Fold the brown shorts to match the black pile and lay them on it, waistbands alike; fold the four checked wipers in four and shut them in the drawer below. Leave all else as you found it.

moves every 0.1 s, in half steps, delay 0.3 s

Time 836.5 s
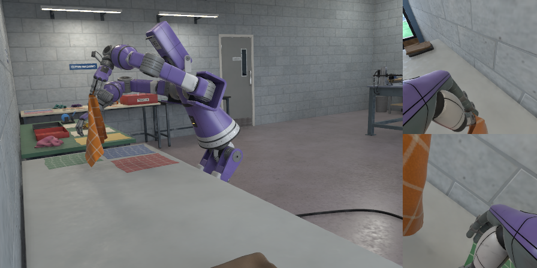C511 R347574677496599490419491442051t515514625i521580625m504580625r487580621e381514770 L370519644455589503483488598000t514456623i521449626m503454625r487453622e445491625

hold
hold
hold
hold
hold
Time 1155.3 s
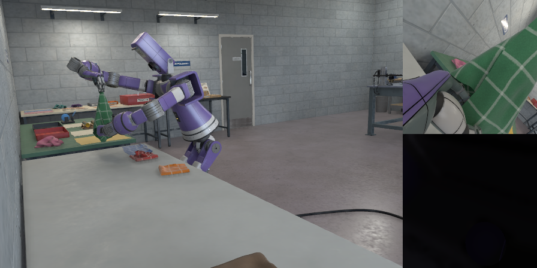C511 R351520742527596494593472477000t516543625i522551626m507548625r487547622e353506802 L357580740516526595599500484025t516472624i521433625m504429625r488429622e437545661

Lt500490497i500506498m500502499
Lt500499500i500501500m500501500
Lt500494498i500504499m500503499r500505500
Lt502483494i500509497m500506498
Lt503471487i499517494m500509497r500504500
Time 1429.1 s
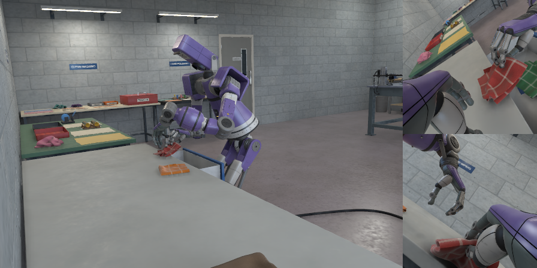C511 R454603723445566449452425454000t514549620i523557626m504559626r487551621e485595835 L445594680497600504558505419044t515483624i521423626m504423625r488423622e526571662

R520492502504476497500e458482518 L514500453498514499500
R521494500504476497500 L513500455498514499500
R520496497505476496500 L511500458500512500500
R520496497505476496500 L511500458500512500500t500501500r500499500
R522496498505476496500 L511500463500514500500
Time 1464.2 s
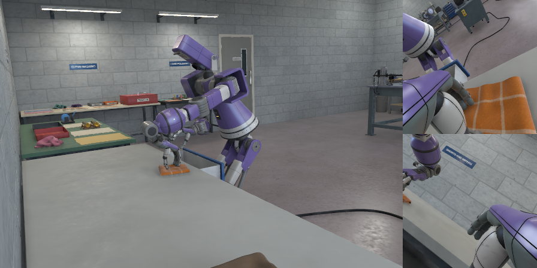C511 R459605738447571454446429454067t515506624i521588626m504588625r487589622e498588848 L460612637501600501425501434045t515483624i521424626m504423625r488422622e496544661

L500502500
L500504500
hold
L500504500
hold
L500504500
hold
Lt500499500
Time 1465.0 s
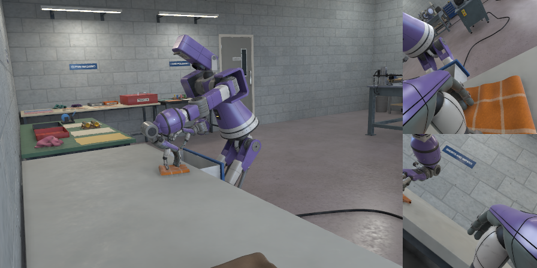C511 R459605738447571454446429454067t515506624i521588626m504588625r487589622e498588848 L460612637501600501425501434045t515483624i521424626m504423625r488422622e495544661

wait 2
L497502501499498502500
L494502506499492502500
L491502513500488500500m499500500
L486502517500484500500
L483504523500480500500
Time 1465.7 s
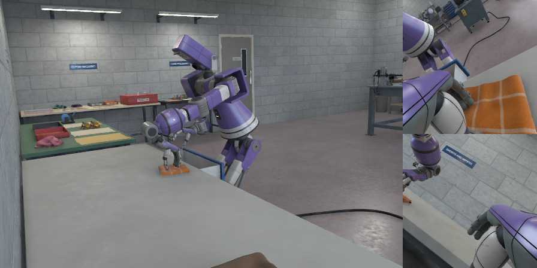C511 R459605738447571454446429454067t515506624i521588626m504588625r487589622e498588848 L459612637501600500426501433044t515483624i521424626m504423625r488422622e496544661

L482502524500476500500
L479502525500474500500i501500499
L480502523500476500500
L482502524499476502500m500500501
L485504524501476503500i500500501
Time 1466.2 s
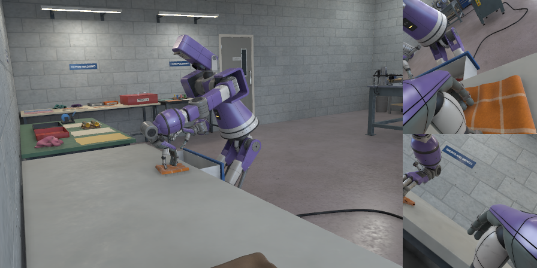C511 R459605738447571454446429454067t515506624i521588626m504588625r487589622e498588848 L456612643501600500439501421044t515483624i521424626m503424625r488422622e495545661

L485504524502474501500i499500501m501499501
L482502524500474500500
L482502524500476500500
L485504524500476500500m500498501
L486504522500476500500
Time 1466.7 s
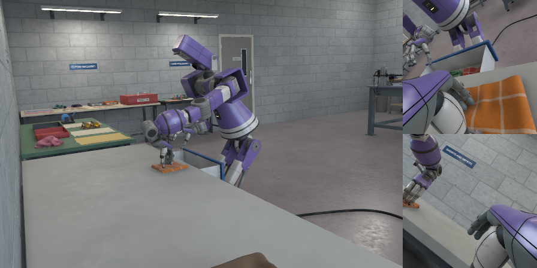C511 R459605738447571454446429454067t515506624i521588626m504588625r487589622e498588848 L451613649500600501459501409043t515483624i521424626m504425625r488422622e499547659

L485504524501476503500t499499501
L485502524499474502500i500499500m499497501
L487502523500474500500t499499500
L486504522500476500500
L486504522500476500500m500498500
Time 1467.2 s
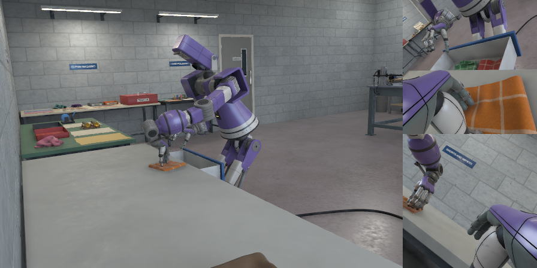C511 R459605738447571454446429454067t515506624i521588626m504588625r487589622e498588848 L447612656500600500480500402043t515483625i521424626m505425625r488422622e504548657

L486504522500476500500
L487502520502476501500t501500500
L486502522502474501500
L487502523500474500500i500501500
L488502521500476500500
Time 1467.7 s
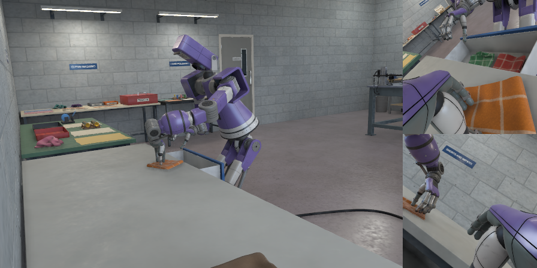C511 R459605738447571454446429454067t515506624i521588626m504588625r487589622e498588848 L443612662500600500503500400044t514482625i521423626m504423625r488422622e508550655

L488504521499476502500
L488504521499476502500
L488502521500476500500
L488502521500476500500
L490504522500476500500t501500499i500499500
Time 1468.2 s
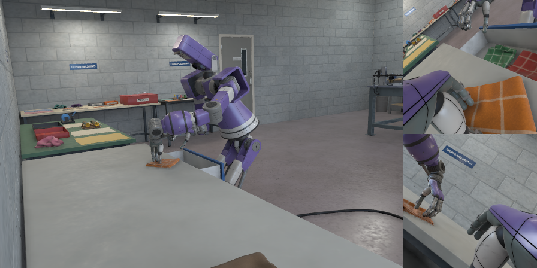C511 R459605738447571454446429454067t515506624i521588626m504588625r487589622e498588848 L439612668499600500527500404044t515483625i521424626m504423625r488422622e514551654

L490504522500476500500
L490502522500476500500
L491504525502476501500
L492504523500476500500
L494504524500476500500t500500501
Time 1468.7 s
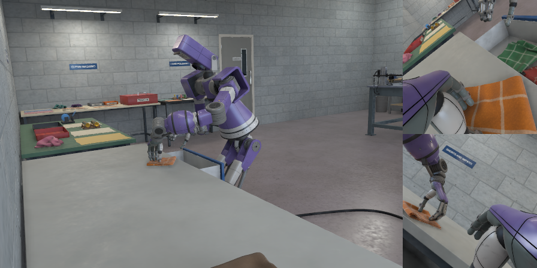C511 R459605738447571454446429454067t515506624i521588626m504588625r487589622e498588848 L436612674499600500548500412044t515483624i521424625m504423625r488422622e517552653

L492504527500476500500
L492504527500476500500
L494504528500476500500
L495504529500476500500
L495504529500476500500m500499501
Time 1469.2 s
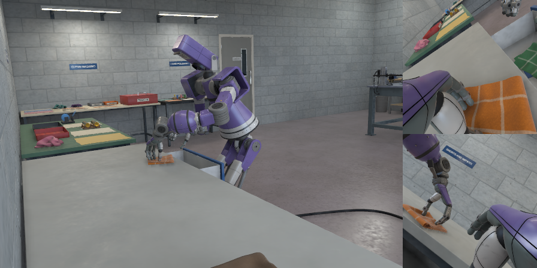C511 R459605738447571454446429454067t515506624i521588626m504588625r487589622e498588848 L434613680499600500567501425044t515483625i521424625m504423625r488422622e520552652

L496504528500476500500i500500499
L497504526500476500500
L499504522500478500500
L499504522500480500500i500500501
L503504520500484500500
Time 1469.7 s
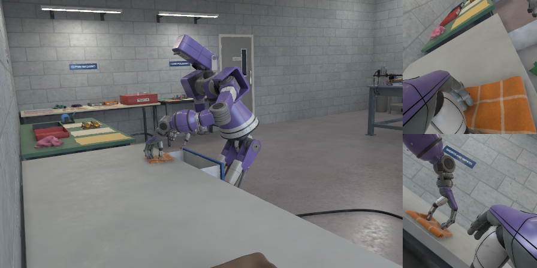C511 R459605738447571454446429454067t515506624i521588626m504588625r487589622e498588848 L432612688499600500582501443044t515483625i521424625m504424625r488422622e522553652

L511504517
L520504513
L527504517
L531506519t501500499
L532506517
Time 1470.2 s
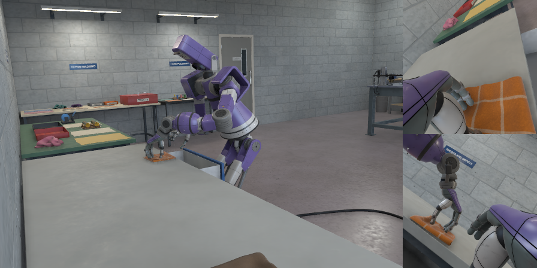C511 R459605738447571454446429454067t515506624i521588626m504588625r487589622e498588848 L434612693498600500589502454044t515482625i521424626m504423626r488422622e526564657

L531504515
L525504509
L517506507t500501501
Lm500501500
hold
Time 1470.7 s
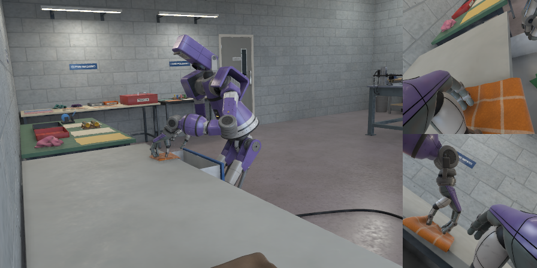C511 R459605738447571454446429454067t515506624i521588626m504588625r487589622e498588848 L441612698498600500589502454044t515482624i521424626m504423626r488422622e533572661

Lt501502500
hold
L503504499m500501500e501516514
hold
R502500496
R503504490499502502500
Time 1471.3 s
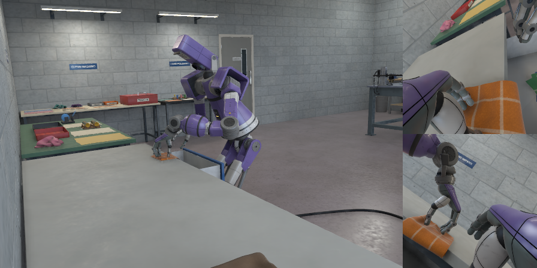C511 R459605738447571454446429454067t515506624i521588626m504588625r487589622e498588848 L442612698498600500589502454044t515483624i521424626m504423626r488422622e534574663

R505508482498504504500t500499500i500501500m500501500
R506512476496504503500e504516472
R509512471495504504500t500499500m501501500r501501500e498518467
R510514469497504505500e504518463 Lt500501501
R509516466497506505500t500499500i500501500m500501500r500502500e512516461 Lm501501500
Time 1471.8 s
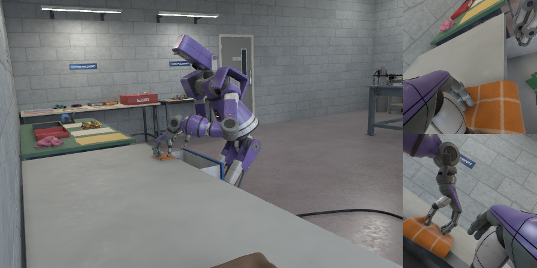C511 R460606736445570454447428456068t515505624i521588626m503588625r487589622e499591844 L443612698498600500589502454044t515483624i521424626m504423625r488422622e534575663

R508516468495506504500r500501500e514516462
R507514470495504504500t500499500m500502500r500501500e511514463
R506516469497504505500t500499500m500501500e509514464
R505516471497506505500t500499500i500501500m500501500r500501500
R505516471495506504500t500499500 Lt500502500
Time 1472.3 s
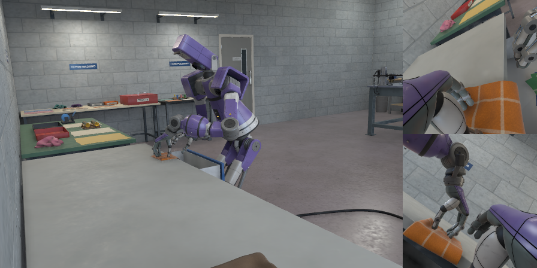C511 R462610727439565454448424461070t515504624i521589626m504589625r488590622e501595834 L443612698498600500589502454043t515482625i521424626m505424625r488422622e534575663

R503516470495504504500 Lm499500500
R498516470497504505500
R494518469497506505500
R489518466496506507500 L501504498t500501500
R484514471496504507500 Lt500501499
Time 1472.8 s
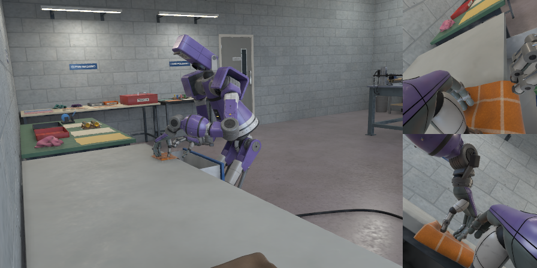C511 R463614719434560455450420466072t515503624i521590626m504590625r488591622e503598824 L443612698498600500589502454043t515483625i521424626m504424625r488422622e534575663

R482510474495502504500
R478504479496502503500 Lm500499500
R474502481
R471500482 Lt500501500i500499499
R473500483
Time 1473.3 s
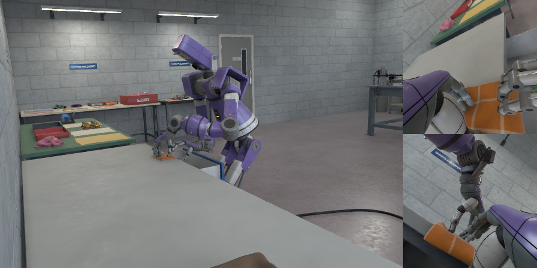C511 R459618711429554456453416472072t515503624i521590626m504590625r488591622e501600814 L443613698498600500589502454044t515483624i521424626m504424625r488422622e534575663

R474500486
R478500490 Lt500501501
R485500494 L501504498t500498500m500501500r500505500
Lt500493500i500503501m500502500
Lt501491499i500505500m500503500r500505500
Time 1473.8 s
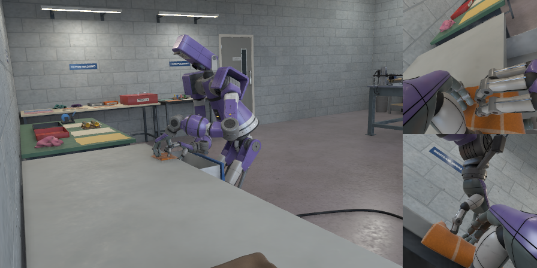C511 R452618707429554456454416472072t515503624i521590626m504590625r488591622e497601810 L443613698498600500589502454044t515483624i521423625m504424625r488422622e534575663

R500500500 Lt501493499i500504500
Li500503500m500503500r500503500
Lt500499500r500503500
Lt500501501r500503500
hold
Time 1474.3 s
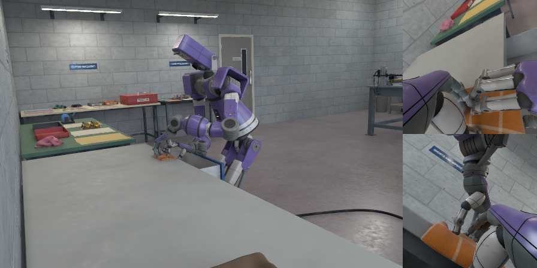C511 R450618706429554456454416472072t515503624i521590626m504590625r488591622e497601810 L443613698498600500589502454033t516475623i521428625m504427625r488430622e534575663

Lm500501500r500502500
hold
Ri500501500r500497500 Lm500502500
R502500501t500507500i499497500m500498500 Lr500501500
R504498502t500501500i499500500r500499500
R505498503t500504500i500496500m500495500r500496500
R504498502t500504500m500495500r500495500
R504498502t500504500m500495500r500495500
R504498502t500504500i500496500m500495500r500495500
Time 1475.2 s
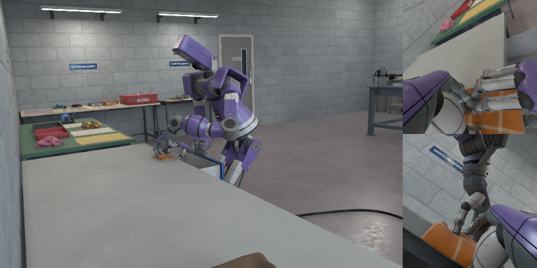C511 R451617707429554456453416472068t515506625i521589626m504589625r488589622e497601810 L443613698498600500589502454032t516475624i521428625m504429625r488434622e534575663

R504498502t500504500m500495500r500495500 Lt499501500
R504498502i500492500m500495500r500495500
R504498502t500504500i500496500m500495500r500495500
R504498502t500504500i500495500m500495500r500495500
R504498502t500504500i500495500m500495500r500495500
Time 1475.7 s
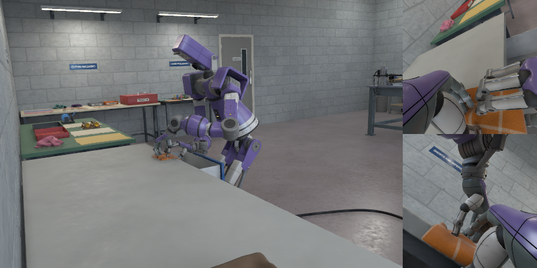C511 R452617707429554456454416472054t515513625i521583626m504580625r488580622e498601811 L443613698498600500589502454032t515476624i521428625m504429625r488434622e534575663

R504498502t500504500i500495500m500495500r500495500
R504498502t500504500i500494500m500495500r500495500
R504498502t500508500i500494500m500495500r500495500
R504498502t500505500i500494500m500495500r500496500
R504498502t500505500i500493500m500495500r500495500
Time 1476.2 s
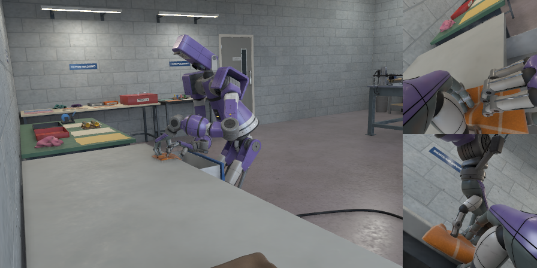C511 R453616708429554456454416472040t515518625i521574626m504572625r488572622e498601811 L443613698498600500589502454032t515476624i521428625m504429625r488434622e534575663

R504498502t500505500i500494500m500495500r500496500
R504498502t500505500i500493500m500495500r500495500
R504498502t500505500m500496500r500496500
R504498502t500505500i500494500m500495500r500495500
R504498502t500505500m500495500r500495500
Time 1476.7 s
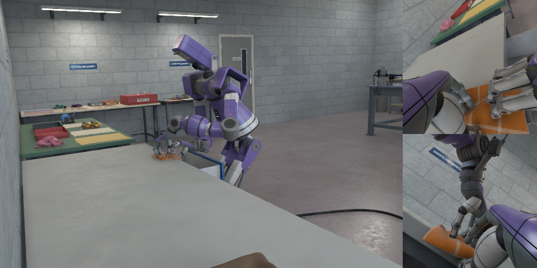C511 R454616708429554456454416472023t515526625i521564626m504564625r488565622e499600812 L443613698498600500589502454032t515476624i521428625m504429625r488434622e534575663

R504498502t500506500i500493500m500495500r500495500
R504498502t500507499i500492499m500494499r500494500
R504500502t500508499i500490498m500493499r500494500
Rt500504499i500494498m500493499r500494499
Rm500495499r500493499
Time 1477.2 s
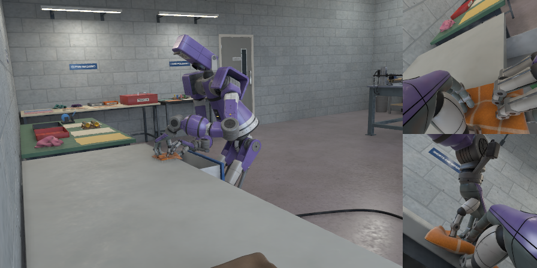C511 R455615709428554456454416472012t515532625i521558627m504559626r488557622e499600813 L443613698498600500589502454032t515476624i521428625m504429625r488434622e534575663

Rt502519494i498487495m500494496r500493499
Rt504533487i498480492m501490494
Rt505537482i498478490m501489494
Rt504533483
Ri493479490
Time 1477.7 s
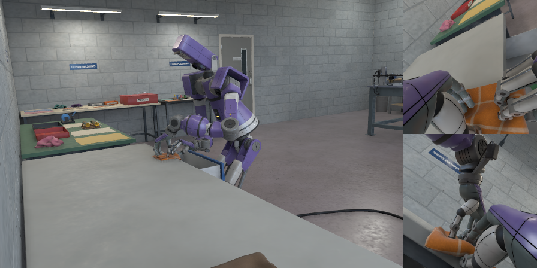C511 R455615709428554456454416472002t514537624i522553626m504554626r487550623e499600813 L443613699498600500589502454032t515476624i521429625m504429625r488434622e534575663

Rt505531484
Rt505531484i497477489
L499500497
L499494497e498504504
R501506498 L498482499500502500500e495508509
L500472500501504498500e492510511
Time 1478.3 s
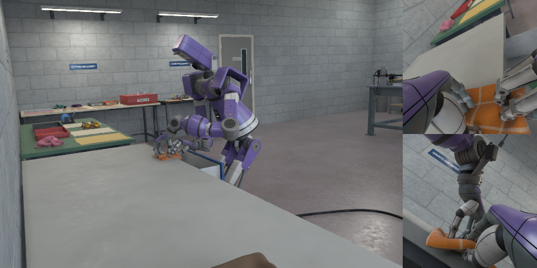C511 R455614709428553456454415472000t514540623i522553626m504555625r487549622e499600813 L443612699498600500589502454032t515476624i521429625m504429625r488434622e534575663

R502504501 L501470498500506500500t500503500i500498500m500497500r500493500e491508509
R502500501502500496500 L499472497500506500500t500507500i500495500m500494500r500489500e494506506
R500496500t505531484 L502472492502508501500e497498501
R498492499502498496500m501489495 L503474481503508504500e506490489
R498490499505498496500 L506478472504510505500
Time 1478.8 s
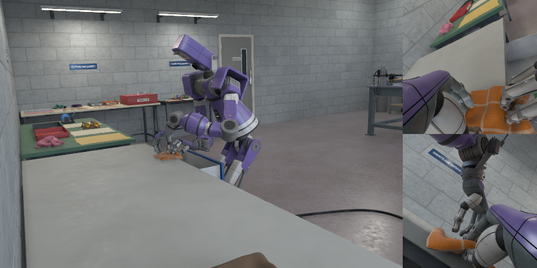C511 R456614709429555456453416472000t514541623i522552626m504554625r487547622e500600813 L443606698498600501587502451038t515479624i521426625m504427625r488427622e532577665

R500488500505498496500 L510478465503510506500
R501486498503498495500t505531484 L512482461503510506500
R501488498503498495500 L513486459504510505500
R500488500503498495500 L511488458504508505500
R500488500503498495500i496477489 L512490461503506504500
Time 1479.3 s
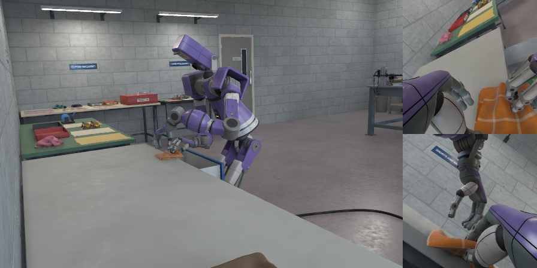C511 R456611709432559457451419468000t514541623i522552626m505554626r487547622e501600814 L445600691494600504582507443044t515483624i521424625m504424625r488423622e536573661

R500488500502498496500 L514492467503504504500
R500488500502498496500 L514492467504504505500
R499488502505498496500 L516492467504504505500
R499488502505498496500m500489494 L517492466503502504500
R502488501502496496500 L516494467503502504500i500499500m500499500
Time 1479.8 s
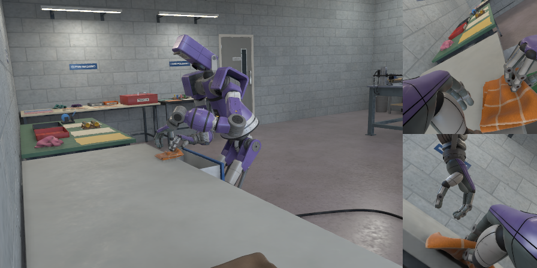C511 R456608709435563457448422465000t514541623i523552626m505553626r487547622e503600814 L448597681490599508578513439044t515483624i521424625m504424625r488423622e541569658

R502488501502496496500 L517494468504504505500
R499488502503498495500 L520496468504504505500t500501500r500499500
R499488502503498495500 L521496466504502505500
R500490500502496496500 L521498466504502505500
R499490502502496496500 L520498468503502504500
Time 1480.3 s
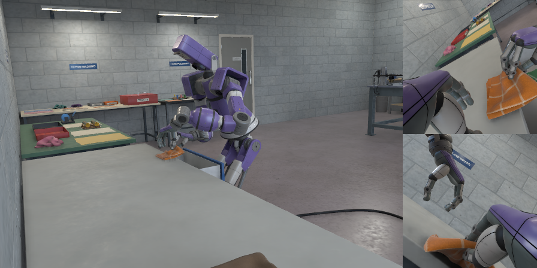C511 R456605709439567457445426461000t514541623i523552626m504553625r487547622e504600815 L453595672485598512575519437045t515483624i521423625m504423625r488423622e547566657

R499490502504498497500 L519498474504502502500
R500492500 L515498481504502502500
R500496500501500498500 L509500487
L504502493
hold
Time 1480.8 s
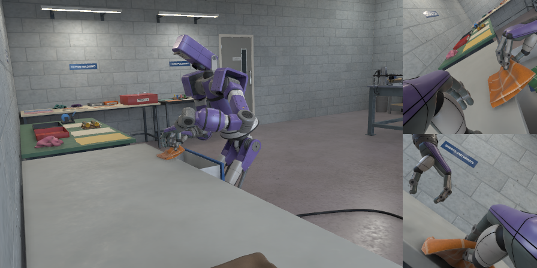C511 R456603710442570458444428458000t514541623i523552626m504553625r487547622e504600815 L458594664482597516573524436046t515484624i521423625m504423625r488422622e552564656

hold
hold
R502498501501494498500
R505494503504488497500
R508492507505484496500
R511492508505480496500
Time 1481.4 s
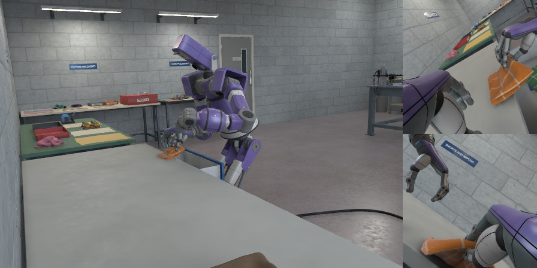C511 R456602710443570458444429458000t514541623i523552626m504553625r487547622e504600816 L458594663482597516573524436046t515484624i521423625m504423625r488422622e552564656

R510492510506476494500
R510492510507476495500
R510492510507474495500
R513494509508474493500e436490529
R512496511508474493500e431488526
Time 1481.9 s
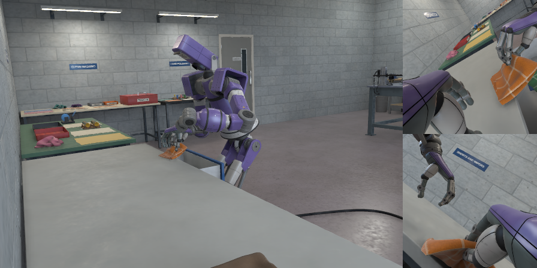C511 R459600712454575452450433445000t514541623i523552626m504553625r487547622e496599823 L458594663482597516573524436046t515484624i521423625m504423625r488422622e552564656

R510498510507474495500
R509498509506474494500
R509496509507474492500
R509498509510476494500
R509500509511476497500
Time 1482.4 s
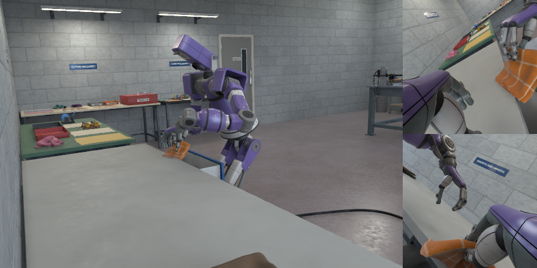C511 R463599714470580448462440429000t514541623i523552626m504553625r487547622e479596830 L458594663482597516573524436046t515484624i521423625m504423625r488422622e552564656

R510500510513476498500
R510502510514476499500
R509504509514476499500
R509506509513476498500
R509506509514476499500
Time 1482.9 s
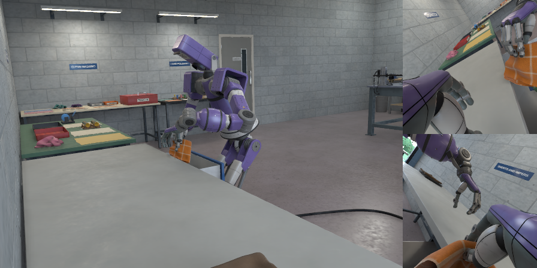C511 R466599717485586451478449417000t514541623i523552626m504553625r487547622e462589832 L458594663482597516573524436046t515484624i521423625m504423625r488422622e552564656

R510508508514476499500
R509508509514476499500
R509508509514476499500
R509510509514476499500
R507510508514476499500
